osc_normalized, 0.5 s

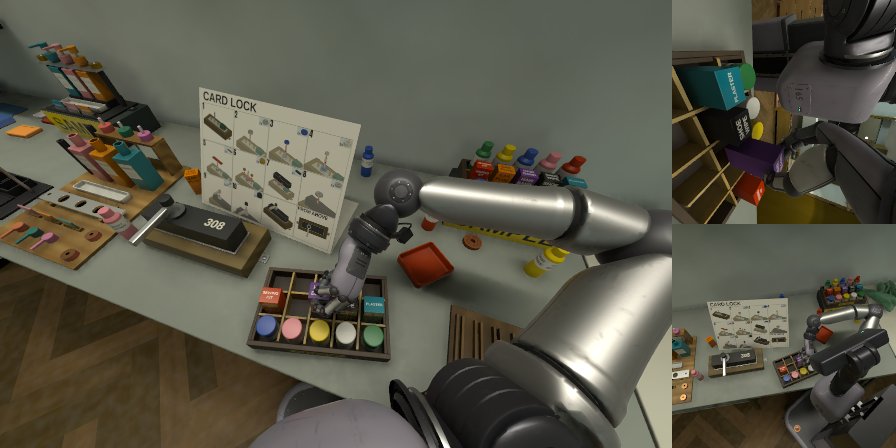R 275 -28 122, 20 61 -77, -95 31 0, 24, tips 13 21 104, 19 58 105, 6 58 105, -8 36 47. Base. Head -13 52. Camera 124 -18 494, 61 -13 -78, -22 -98 0

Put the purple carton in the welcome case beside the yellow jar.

[0.012, 0.005, -0.011, 0.000, 0.000, 0.000, 0.76, 0.000, 0.000, 0.000, 0.000, 0.000, 0.000, 0.000, 0.000, 0.000, 0.000, 0.008, -0.007, 0.000, 0.000, 0.000, 0.000, 0.000]
